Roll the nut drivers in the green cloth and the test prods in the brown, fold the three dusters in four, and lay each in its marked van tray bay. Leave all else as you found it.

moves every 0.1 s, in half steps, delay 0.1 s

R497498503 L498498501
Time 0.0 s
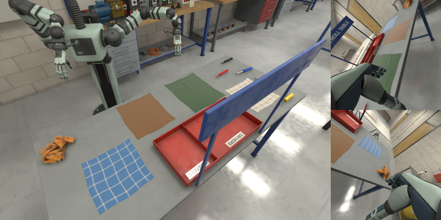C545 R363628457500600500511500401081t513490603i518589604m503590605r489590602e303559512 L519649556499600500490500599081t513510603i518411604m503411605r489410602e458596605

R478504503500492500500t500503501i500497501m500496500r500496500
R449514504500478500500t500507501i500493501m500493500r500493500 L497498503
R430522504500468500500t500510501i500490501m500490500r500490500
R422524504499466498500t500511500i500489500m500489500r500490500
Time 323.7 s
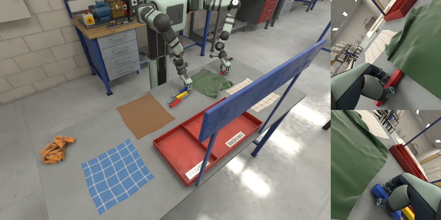C545 R539685491500600500564500423016t513521604i518549606m503550605r490553602e495576491 L614685541500600500438500579015t514476604i518448605m504449605r490450601e623585604

R496478501497500499500 L509496510t499481494r500501500
R497474503 L512494511
R499476504 L513494513
R508478510i498486495r500499500 L516496516
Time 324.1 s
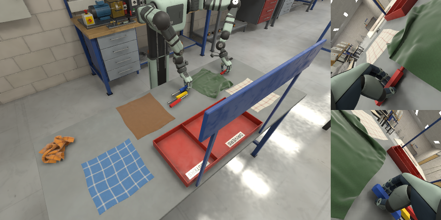C545 R539681491500600499564499423016t513521604i518549606m503550605r490553602e494573491 L617685543500600500438500579015t513476604i518448605m504448605r490449602e623584606

R512480519500498500500 L518498517
R516480522500496500500 L521498519
R516480522500496500500 L521498519
R516482522500496500500 L520498517
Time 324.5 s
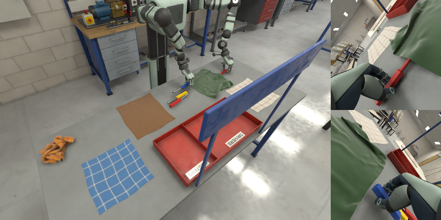C545 R542677494500600499565499424016t513522604i517550606m503550605r490553602e496570492 L621685547500600500438500579015t513476605i518449605m504448605r490449602e624583611

R516482522500496500500 L518498517
R516482522500496500500 L518498517
R516480522500496500500 L520498517
R514480523500496500500 L521498519
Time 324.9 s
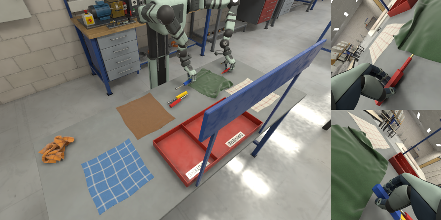C545 R546673499500600499568499426016t513522604i517550606m503550605r490553602e500567495 L626685550500600500438500579015t513476605i518449605m504448605r490449602e624583615

R514482523500496500500 L518498517
R514488518 L509498510t500481493i499510497m500504499r500503499
R514492517500498500500 L501500504
R514494517500496500500t501520494i500485494m501494498
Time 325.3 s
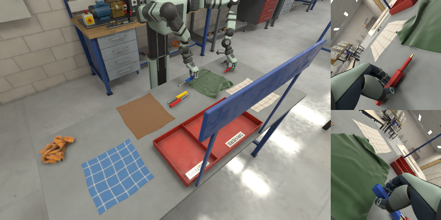C545 R550670504500600500569500428016t513522604i517550606m503550605r490553602e504565498 L629685553500600500438500579015t513476604i517448605m504448605r490449602e625583619

R514496517 L496500501
R514496517500498500500 L496500501
R512494517500498500500
R506496511 L498500501
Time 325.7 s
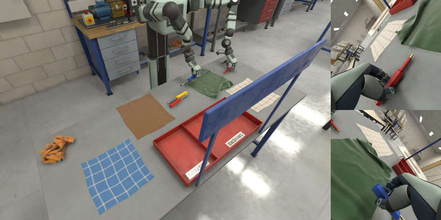C545 R553670507500600500571500430016t513522604i517549606m504550606r490553602e507565501 L629685553500600500438500579015t513475604i517448605m504448605r489449602e625583619

R501498504
hold
hold
hold
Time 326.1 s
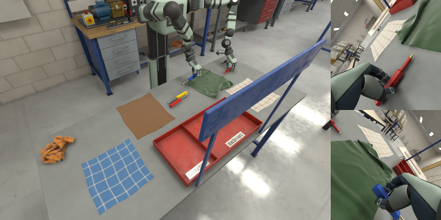C545 R554670508500600500571500430016t513522604i517549606m504550606r490553602e508565501 L629685553500600500438500579015t513475604i517448605m504448605r489449602e625583619

hold
Lt500490497i500506498m500502499r500501500
Lt499500500i500501500m500501500r500501500
Lt500501500i500499500m500499500r500499500
Li500499500
Lt500500499i500499500m500498500r500498500
Li500499500r500498500
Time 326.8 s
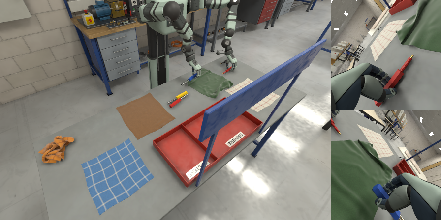C545 R554670508500600500571500430016t513522604i517549606m504550606r490553602e508565501 L629685553500600500438500579019t513478605i517446606m504447605r489448602e625583619

Lt500504500i500494500m500495500r500495500
Lt500506500i500492499m500493500r500492500
Lt500504501i500494500
Li500498500r500495500
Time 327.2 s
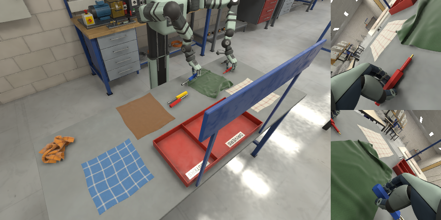C545 R554670508500600500571500430016t513522604i517549606m504550606r490553602e508565501 L629685553500600500438500579026t513481604i517442605m504443605r489444602e625583619

hold
Lt500499500
hold
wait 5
R511498513500498500500 L496488501
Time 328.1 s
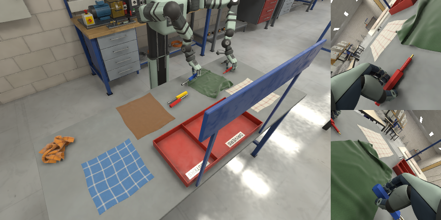C545 R554670508500600500571500430016t513522604i517549606m504550606r490553602e508565501 L629685553500600500438500579030t513482605i517440605m504439605r489439602e625583619

R528498527500496500500 L496478501
R534498533499496498500 L499476503
R533498531499496498500 L499476503e500494513
R533498529500496500500 L498476501
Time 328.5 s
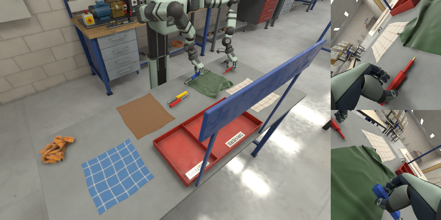C545 R561670514501600499573499432016t513522604i517549606m504550606r490553602e514566506 L629681553500600500438500579030t513482605i517440605m504439605r489439602e625581621

R531498530 L498474501
R531500530502498499500e523514518 L497470505
R531502532e523518518 L495468512
R531502532 L497468516
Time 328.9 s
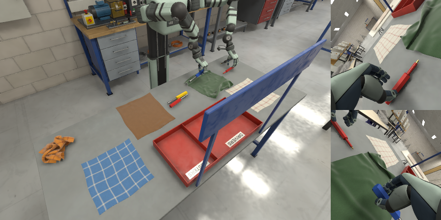C545 R568670519500600500574500433016t513522604i517549606m504550606r490553602e518567509 L629676554500600499438500579030t513482605i517440605m504439605r489439602e624579624

R531502532498498501500 L497468518
R531502532e521524520 L497468518
R531502532t501519494i500485493r500498500e514534510 L497468518
R531504530e511540507 L497466516
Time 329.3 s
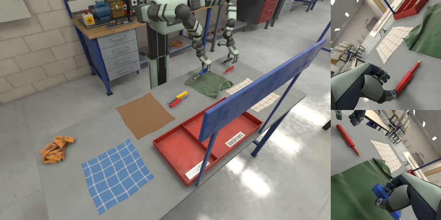C545 R575671527500600500575500434016t513521604i517549606m504550606r490553602e523571514 L629669558500600499438501579030t513482605i517440605m504439605r489439602e623576631

R531504530499498498500e514540510 L497466516
R531502532e515538514 L497466516
R531502530e514532518 L497470516
R517502520i499486495m500495498r500497499e508522512 L497480509
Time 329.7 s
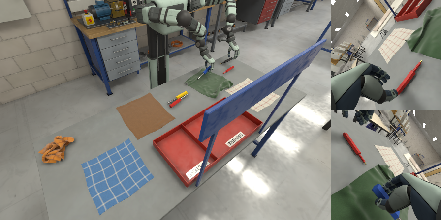C545 R583672533500600500575499434016t512521604i518548605m504550606r489553602e525579516 L629662561500600499438501579030t513482605i517440605m504439605r489439602e622576639

L497492503e500500500
R497498499 L497498499502500499500e501506497
Le501506497
hold
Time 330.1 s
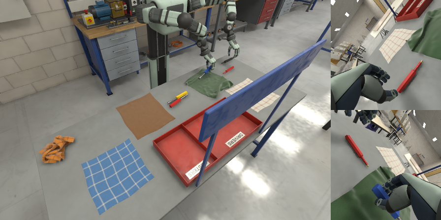C545 R584672535501600500575499434015t512521604i520548605m504550606r489552602e526582518 L629661562500600500438500579030t513482605i517440605m504439605r489439602e621576641

hold
hold
R496498501t503520495i497487494
hold
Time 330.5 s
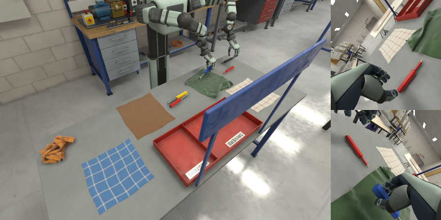C545 R584672535501600499575499434015t512521604i519548605m504550606r489552602e526582518 L629661562500600500438500579030t513482605i517440605m504439605r489439602e621576641

R496498499
hold
hold
hold
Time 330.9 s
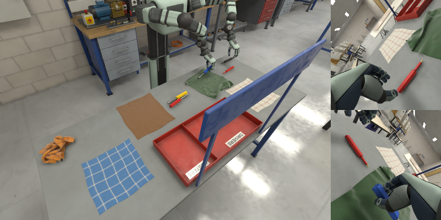C545 R584672535501600500575499434015t513521605i518548605m504550606r489552602e526582518 L629661562500600500438500579030t513482605i517440605m504439605r489439602e621576641

R498508501
R498518501501500502500e500522500
R498524501e497534497
R497524499e496532495
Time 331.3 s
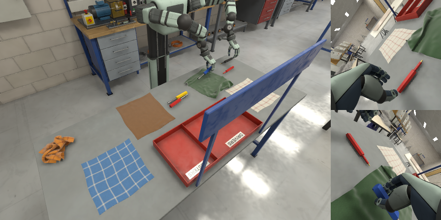C545 R584676535500600500575500434015t513521605i518548605m504550606r489552602e526586517 L629661562500600500438500579030t513482605i517440605m504439605r489439602e621577641

R496522501
R496520501
R497520503
R498518501e497522499
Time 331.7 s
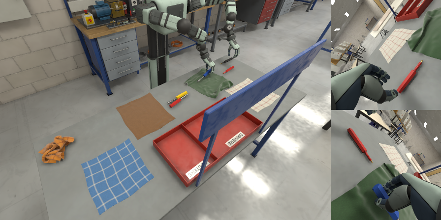C545 R584680535500600500575500434015t513521605i518548605m504550606r489552602e526590517 L629661562500600500438500579030t513482605i517440605m504439605r489439602e621576641

R497510499e494522496
Re497510499
hold
L496498501
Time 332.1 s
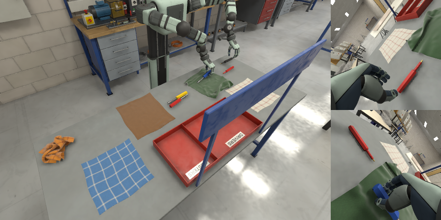C545 R584682534500600500575500434015t513521605i518548605m504550606r489552602e525593517 L629661562500600500438500579030t513482605i517440605m504439605r489439602e621576641

hold
R496502501t501520494i499485494r500497499
R496506501502502499500
R498506501
R498506501
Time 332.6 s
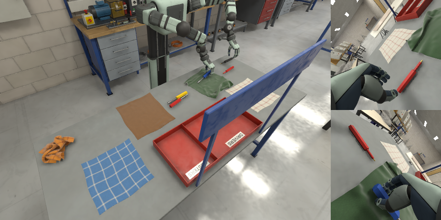C545 R584683535500600501575500434015t513521605i519548606m504550605r489551602e525594517 L629661562500600500438500579030t513482605i517440605m504439605r489439602e621576641

R496508501
R496508501e497512499
R498506501e492522496
R497506499e492522496
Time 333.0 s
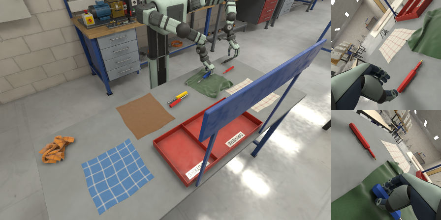C545 R584685535500600501575500434015t513521605i519548606m504550605r489551602e525595517 L629661562500600500438500579030t513482605i517440605m504439605r489439602e621576641

R496508499t501522493i497487495m500494497e498510501
R496498501e501500502
hold
hold
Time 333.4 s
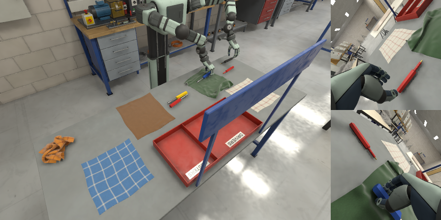C545 R585685535500600501575500434015t513522604i517549606m503549605r489551602e524597516 L629661562500600500438500579030t513482605i517440605m504439605r489439602e621576641

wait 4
Rt501517495i500491496m500497498r501500500
R496498499t500507499i501501499m500504500r500504500
Rt499499500i501508500m500508500r500505500
Rt499498500i501508500m500508500r500505500
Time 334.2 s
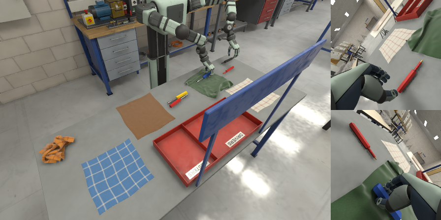C545 R584685535500600501575501434016t513522604i517551606m503551605r489552602e524597516 L629661562500600500438500579030t513482605i517440605m504439605r489439602e621576641

Rt499497500i501507499m500506500r501505500
Ri501506499m500503500
Rt500499500i500502500r500502500
hold
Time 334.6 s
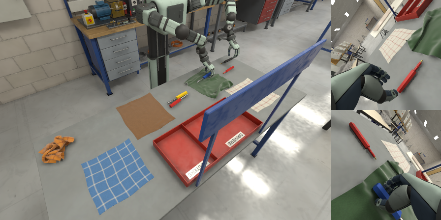C545 R584685535500600501575500434027t513520604i518560605m503559605r490559602e524597516 L629661562500600500438500579030t513482605i517440605m504439605r489439602e621576641

Ri500498500m500499500
R498498501
Ri500499500
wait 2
R496484501
R496470501
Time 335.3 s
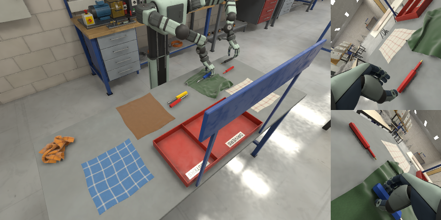C545 R584685535500600501575501434026t513520604i518559605m503558605r489559602e524596516 L629661562500600500438500579030t513482605i517440605m504439605r489439602e621576641

R498464501
R499466503
R498478501
hold
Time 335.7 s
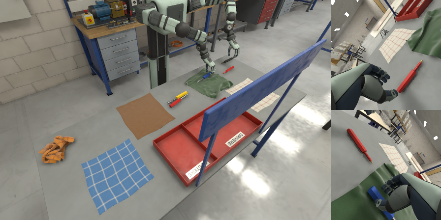C545 R585678535500600501575500434026t513520604i518559605m503558605r489559602e524593515 L629661562500600500438500579030t513482605i517440605m504439605r489439602e621576641

hold
hold
R496498501
R487492494
R473480475
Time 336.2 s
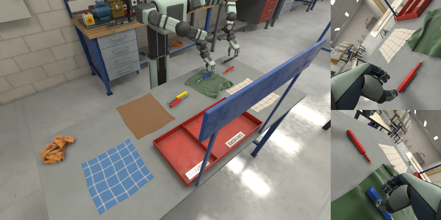C545 R584678535500600501575501434026t513520604i518559605m503558605r489559602e524592515 L629661562500600500438500579030t513482605i517440605m504439605r489439602e621576641

R462472460500502500500
R459472459
R459470459
R460470460498502501500e465480463
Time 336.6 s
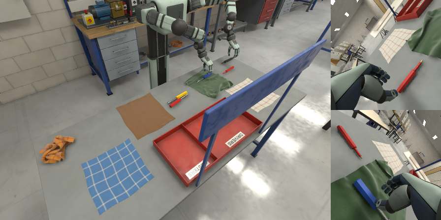C545 R576671525500600501574500433026t513520604i518559605m503558605r489559602e517586505 L629661561500600500438500579030t513482605i517440605m504439605r489439602e621576641

R455476453
R445490440500500500500
R435500431
R433500429e416492449
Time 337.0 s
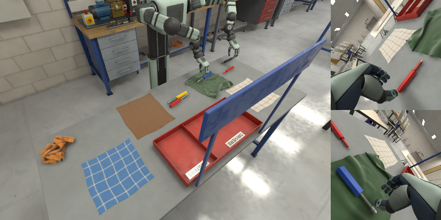C545 R565669513500600500574500433026t513520604i518559605m503558605r489559602e504582495 L629661562500600500438500579030t513482605i517440605m504439605r489439602e621576641

R433500429e411496453
R435500431
R435500431
R434502431
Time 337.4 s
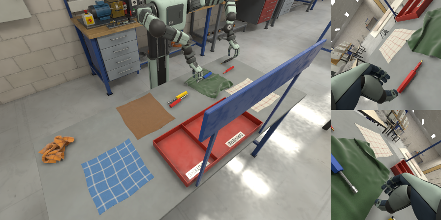C545 R551669497500600500574500433026t513520604i518559605m503558605r489559602e484580486 L629661562500600500438500579030t513482605i517440605m504439605r489439602e621576642

R433502429
R435500431e410500487
R434500427e410504494
R435500429e416504500
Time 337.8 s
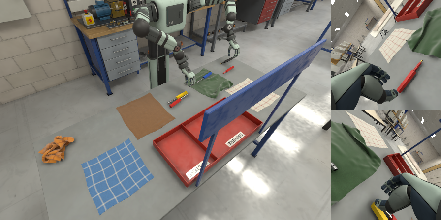C545 R539669483500600500574500433026t513520604i518559605m503558605r489559602e468579484 L629661562500600500438500579030t513482605i517440605m504439605r489439602e621576642

R435502431
R435502431
R433500429
R435500431
